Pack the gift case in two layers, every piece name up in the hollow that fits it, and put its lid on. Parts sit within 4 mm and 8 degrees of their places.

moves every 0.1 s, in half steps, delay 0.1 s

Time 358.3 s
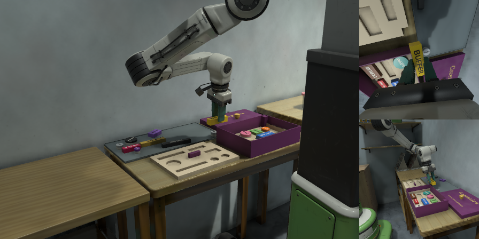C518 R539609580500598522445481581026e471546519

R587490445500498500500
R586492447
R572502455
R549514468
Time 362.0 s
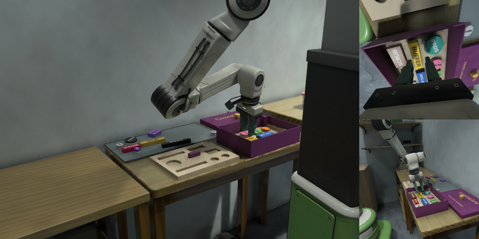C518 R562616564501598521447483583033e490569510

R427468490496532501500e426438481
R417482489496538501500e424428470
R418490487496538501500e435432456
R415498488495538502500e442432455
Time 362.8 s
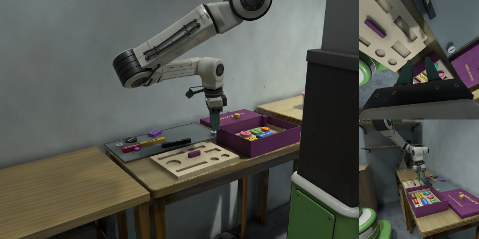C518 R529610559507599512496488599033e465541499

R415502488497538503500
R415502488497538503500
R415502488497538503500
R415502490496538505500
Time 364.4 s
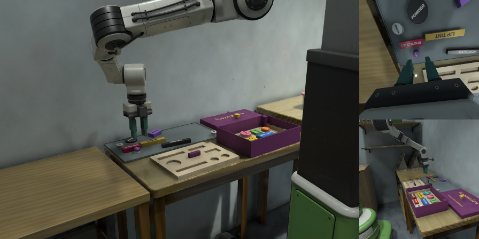C518 R458616550500600500584500555033e455513480

R494506500
R500500500
hold
R500502500
R500514500
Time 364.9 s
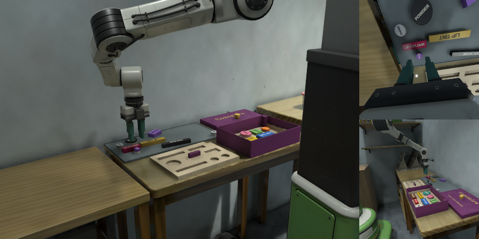C518 R457616550500600500584500555033e455513480

R500530500
R502542501
R501546503
R500538500
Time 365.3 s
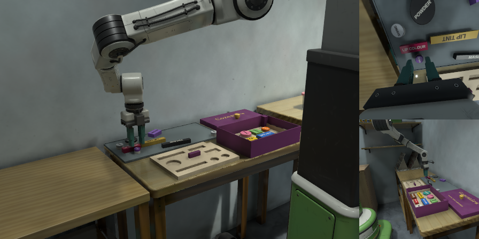C518 R457623550500600500583500555033e456517481

R500526500
R500512500
hold
hold
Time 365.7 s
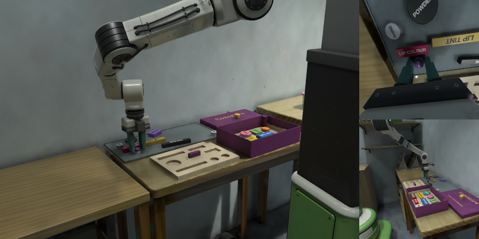C518 R457628550500600500584500555033e457522483

R500500500500500500487
hold
hold
hold
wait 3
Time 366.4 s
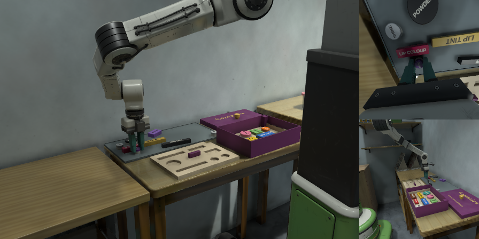C518 R457628550500600500584500555022e457522483

R501486498
R503464499500500500497
R518448504500498500500
R540442512500494500500e489458502
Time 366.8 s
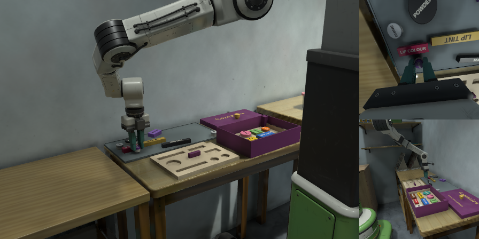C518 R457625550499600500584500555022e456519482

R566446518500486500500e490468516
R587460524500478500500
R599474526500472500500
R603484527500470500500
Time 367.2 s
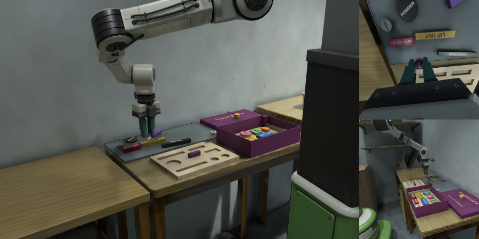C518 R469614554499600501578500563022e455513484

R603490527498470499500
R605494527498470499500
R605494527500470500500
R605494526500470500500
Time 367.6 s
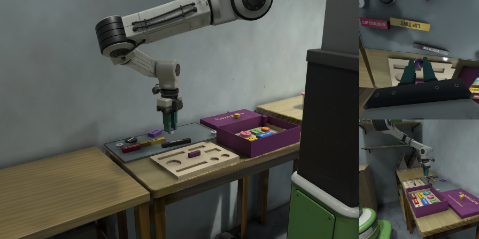C518 R491612559499600500562501578022e455519493

R605494527500470500500
R603496527500470500500
R603496527500472500500
R605494527501472498500
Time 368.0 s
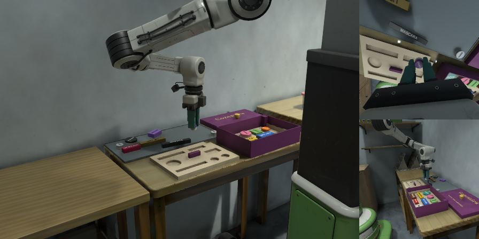C518 R514611565499600500544501590022e460530507

R605494527500470500500
R603494527500470500500
R605494527500470500500
R603494527502470501500
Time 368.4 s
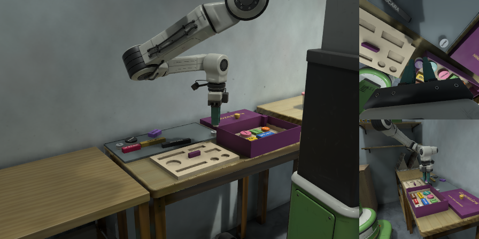C518 R536610571499600500524501597022e470542522

R603494527502470501500
R603494527500472500500
R605494526500472500500
R605494526500470500500
